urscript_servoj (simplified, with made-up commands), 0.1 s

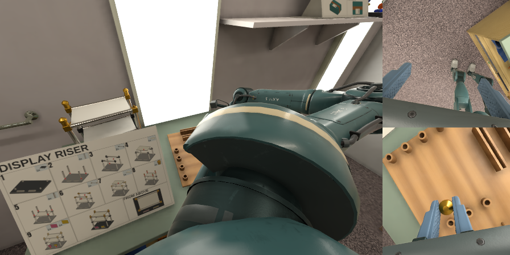R joints 88 132 -105 108 -77 61 -55, 178 -576 129, 31 15 -94, 42 -91 0, 21. L joints 120 68 -108 107 -77 96 -142, 415 339 301, 0 0 -100, 0 -100 0, 110. Torso joints 484. Base. Head -64 38. Camera 67 -77 574, 34 -71 -62, -90 -44 0
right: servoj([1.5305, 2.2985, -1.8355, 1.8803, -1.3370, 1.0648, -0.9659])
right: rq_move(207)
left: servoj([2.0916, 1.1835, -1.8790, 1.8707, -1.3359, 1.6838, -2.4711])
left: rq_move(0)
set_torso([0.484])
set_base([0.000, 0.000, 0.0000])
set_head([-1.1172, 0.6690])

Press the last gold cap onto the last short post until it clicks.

right: servoj([1.4748, 2.2125, -1.7078, 1.9812, -1.3955, 1.0598, -0.6298])
right: rq_move(255)
set_base([0.000, 0.000, 0.0001])
